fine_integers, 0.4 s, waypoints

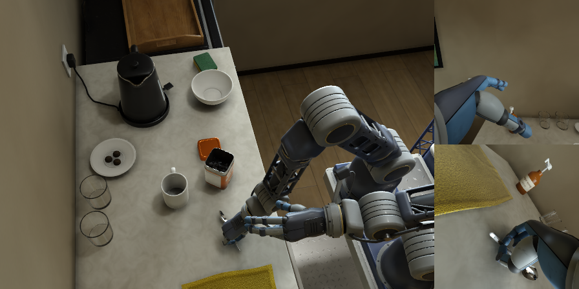R 635 -53 2, 3 1 -100, 97 25 3, 0, tips 15 30 90, 16 44 91, 5 37 54, -8 34 49. L 608 49 417, 62 -56 -55, -78 -46 -42, 81, tips 13 11 103, 20 -89 104, 5 -89 105, -8 -34 56. Camera 769 359 1178, -11 -54 -84, -98 18 1
63510,-5272,202,19181,24679,379,0,1496,2976,9041,1648,4392,9102,542,3732,5419,-824,3440,4897,60842,4917,41687,21710,-15696,14442,8060,1262,1061,10321,1979,-8890,10431,529,-8944,10527,-822,-3357,5563

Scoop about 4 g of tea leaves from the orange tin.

63586,-5270,1368,19179,24676,384,0,1501,3614,8734,1645,3915,8855,542,3730,5327,-823,3554,4792,60836,4917,41685,21709,-15699,14449,8060,1259,1026,10333,1986,-8896,10429,486,-8946,10527,-803,-3322,5609
